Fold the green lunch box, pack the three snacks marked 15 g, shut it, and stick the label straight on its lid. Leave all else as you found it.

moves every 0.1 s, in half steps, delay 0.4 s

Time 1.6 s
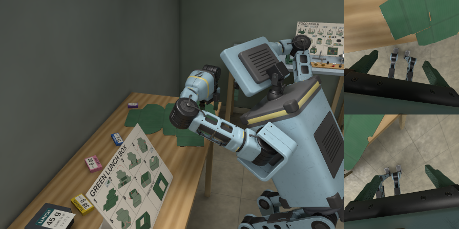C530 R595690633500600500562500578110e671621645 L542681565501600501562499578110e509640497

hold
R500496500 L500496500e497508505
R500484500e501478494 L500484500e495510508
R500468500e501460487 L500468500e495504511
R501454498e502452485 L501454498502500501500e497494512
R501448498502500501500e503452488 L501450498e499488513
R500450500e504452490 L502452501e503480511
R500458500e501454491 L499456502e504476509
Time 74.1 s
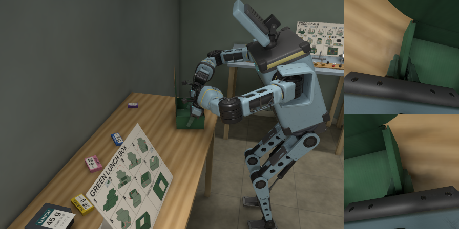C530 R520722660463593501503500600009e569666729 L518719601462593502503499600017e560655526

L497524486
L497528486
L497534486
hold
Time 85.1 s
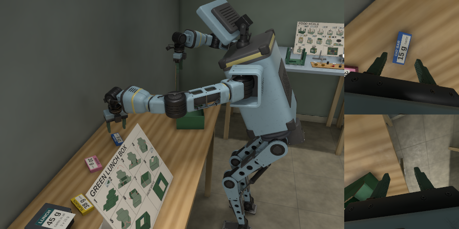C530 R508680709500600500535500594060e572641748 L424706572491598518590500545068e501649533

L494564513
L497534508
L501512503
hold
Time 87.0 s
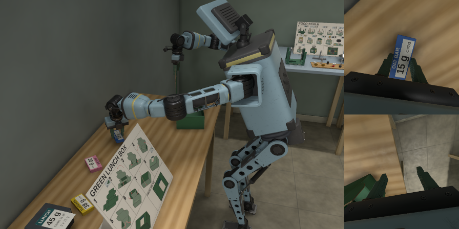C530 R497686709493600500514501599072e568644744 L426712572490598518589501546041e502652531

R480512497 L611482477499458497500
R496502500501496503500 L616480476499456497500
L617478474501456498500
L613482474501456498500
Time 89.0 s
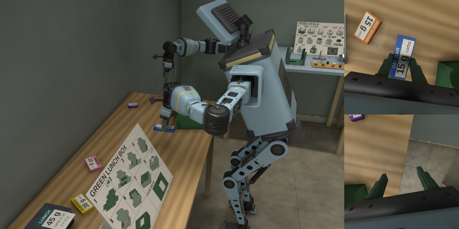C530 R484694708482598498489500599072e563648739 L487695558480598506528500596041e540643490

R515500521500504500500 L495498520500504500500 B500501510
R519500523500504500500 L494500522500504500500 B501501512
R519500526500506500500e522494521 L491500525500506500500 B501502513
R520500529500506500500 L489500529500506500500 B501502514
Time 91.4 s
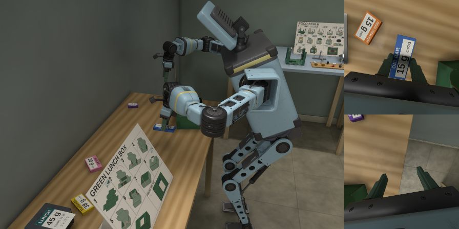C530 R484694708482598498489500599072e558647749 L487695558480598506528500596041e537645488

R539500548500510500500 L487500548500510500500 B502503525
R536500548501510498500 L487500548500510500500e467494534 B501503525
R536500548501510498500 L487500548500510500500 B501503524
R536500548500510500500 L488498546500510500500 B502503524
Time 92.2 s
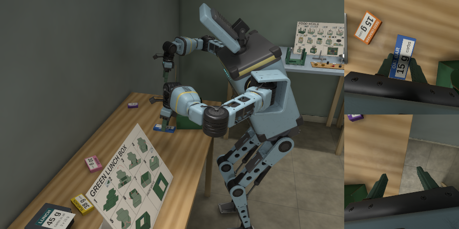C530 R484694708483598498489500599072e558646749 L487695558480598506529500596041e539645490

R531500541500508500500 L489500540500508500500 B501502521
R530502540500508500500 L488500538500508500500 B501502520
R529500537500508500500 L488500538500508500500 B501503519
R528500534500508500500 L490500536500508500500 B501503518
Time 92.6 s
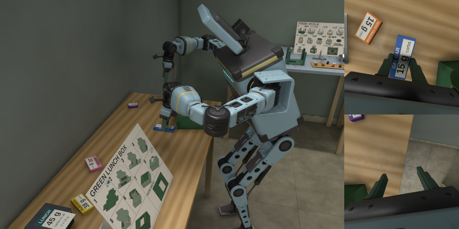C530 R483694708482598498488500599072e558644748 L487695558480598506528500596041e540645490

R525500532501508498500 L490500531500506500500e482492524 B501502517
R524500534501506498500 L491500530500506500500 B502502516
R522500533500506500500 L491500530500506500500 B502502515
R521502527500506500500 L492502528500506500500 B501501514
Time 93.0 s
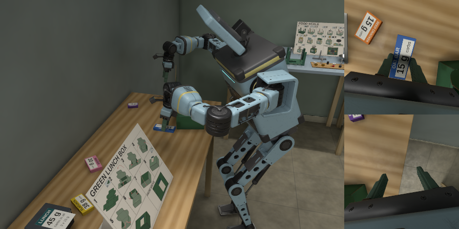C530 R483694708482598498489500599072e560641747 L487695558480598506528500596041e542645491

R519500523500504500500e527502505 L492498524 B501501513
R517500522500504500500 L495498523500504500500 B501501511
R513500520500504500500 L495500520500506500500 B501502510
R513500517500504500500 L495500516 B500501509
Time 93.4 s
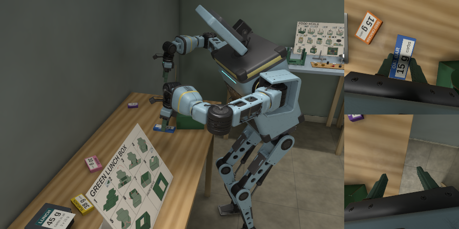C530 R483694708483598498489500599072e560639745 L487695558480598506528500596041e543645492

R512500515 L496500514 B500501508
R510500514500502500500 L496498514500502500500 B500501506
R507500511 L496500510 B501501505
R503500507500502500500 L497500505500502500500 B501500503
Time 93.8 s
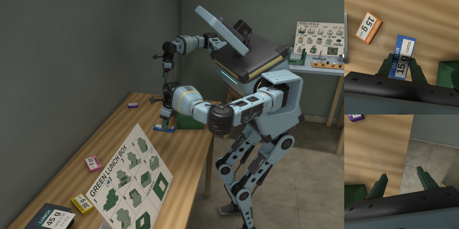C530 R483694708482598498489500599072e560639744 L487695557480598506528500596041e545645493

R502500504 L498500503 B500500502
hold
hold
hold
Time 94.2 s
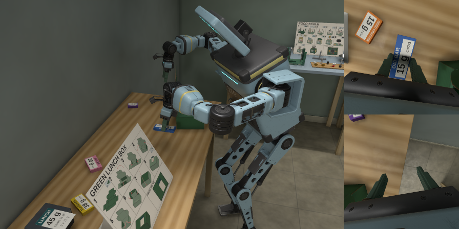C530 R483694708482598498488500599072e561639743 L487695557480598506528500596041e545645493

hold
R473508479 L533496511500496500500
R446514457 L568492523500494500500
R427518443 L591490531500492500500
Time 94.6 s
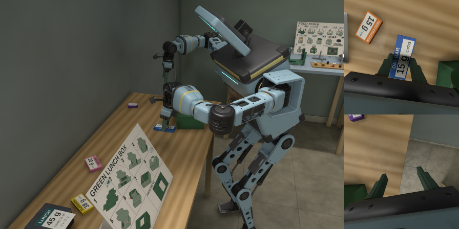C530 R483694708482598498488500599072e561639743 L487695558480598506528500596041e545645493

R417520437 L602490533500490500500e507490493
R413522432 L606490542500488500500e498488503
R413524432 L600492555498488499500e481490526
R413524432 L579498577499488497500e462494554
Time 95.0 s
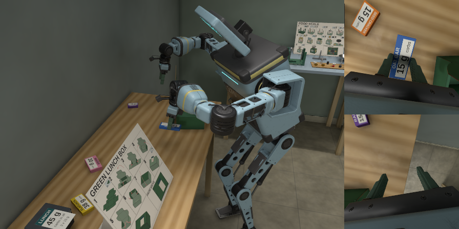C530 R474696700483598498488500599072e549641741 L499694562480598505524500597041e547645491

R412522434 L551504595501486498500
R415522436 L522512608500486500500
R422520440e428514434 L500514613500488500500
R436516451e445506445 L491514610500490500500
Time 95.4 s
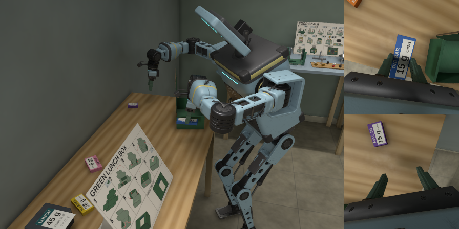C530 R453702684483599498488500599072e527646730 L521692577479598503514500599041e543642496

R452510463499500502500 L489514601502492501500
R475506480 L489512585502494501500
L490508565502494501500
L495504535
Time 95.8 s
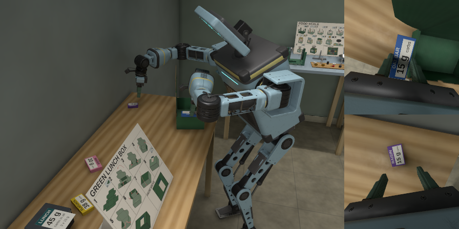C530 R438706673483599498488500599072e511650717 L521695597480598501506501600041e533643520

R500500500 L500502512
hold
hold
hold
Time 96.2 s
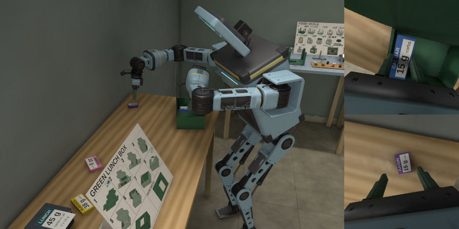C530 R435706671483598498488500599072e509651714 L520697612479598500502500600041e530645534

hold
R499500502
hold
R499500502
hold
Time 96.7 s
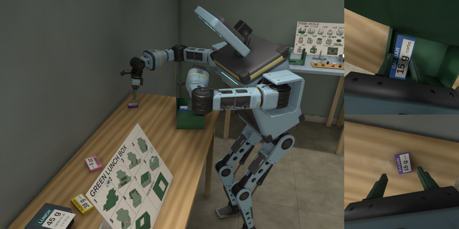C530 R435706671483598498488500599072e509651714 L520697611479598501502500600041e530645534

hold
L500536504e501512506
L499576509e501532510
R500500500 L499596509
L498594503
L500576500
L501556498
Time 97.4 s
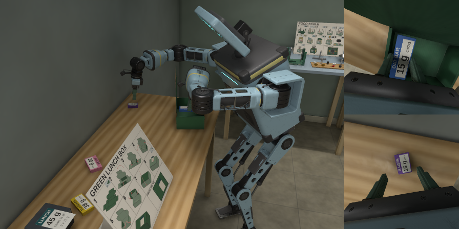C530 R435706671482598498488500599072e509650714 L520702612479598500502500600041e530648535

L501530498
hold
hold
L500500500
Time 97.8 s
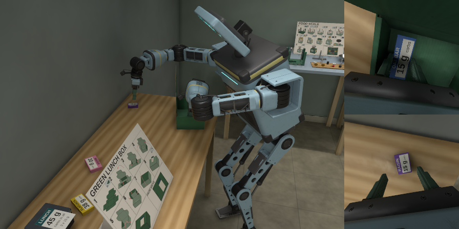C530 R435706671483598498488500599072e509650714 L520720613480598500502500600041e531658536

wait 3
L500500500500500500510
L500500500500500500509
hold
hold
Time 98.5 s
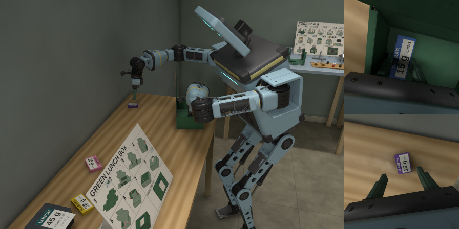C530 R435706671483598498488500599072e509650714 L519722613479598501502500600041e531658536

R500502500500500500494 L500498500
R495532504 L500472500499500494500
R489570507501502498500 L502438501498500487500
R487584506501504498500 L502406501500500481500
R486572503500502500477 L502390497500500477528
